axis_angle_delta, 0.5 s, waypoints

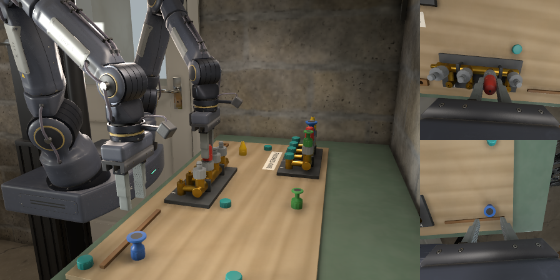R 348 -336 145, 0 0 -100, 1 -100 0, 46. L 374 20 130, 0 0 -100, 1 -100 0, 27. Base. Camera 715 -909 447, -32 91 -27, 94 33 -3

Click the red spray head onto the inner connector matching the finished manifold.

right position: 0.0 0.0 0.0
left position: 0.0 0.0 -1.4; rotation: -0.89 -0.41 0.18 0.1; gripper: 0.0
base: 0.0 0.0 0.0
